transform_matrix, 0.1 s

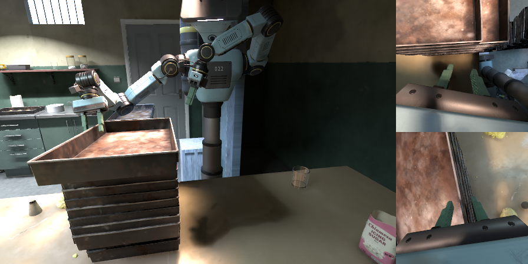R 351 -570 1241, 55 8 -83, -6 -99 -13, 42. L 287 -193 1315, 5 -37 -93, -92 34 -18, 42. Camera 1168 -367 1475, -92 22 -31, 24 97 -1
right matrix: 0.830 -0.058 0.554 0.351 -0.122 -0.989 0.080 -0.570 0.544 -0.134 -0.829 1.241; gripper: 0.042
left matrix: -0.378 -0.924 0.051 0.287 -0.868 0.335 -0.366 -0.193 0.322 -0.183 -0.929 1.315; gripper: 0.042

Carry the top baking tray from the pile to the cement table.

right matrix: 0.830 -0.058 0.555 0.352 -0.122 -0.989 0.079 -0.569 0.545 -0.133 -0.828 1.239
left matrix: -0.379 -0.924 0.051 0.287 -0.868 0.335 -0.367 -0.193 0.322 -0.183 -0.929 1.315
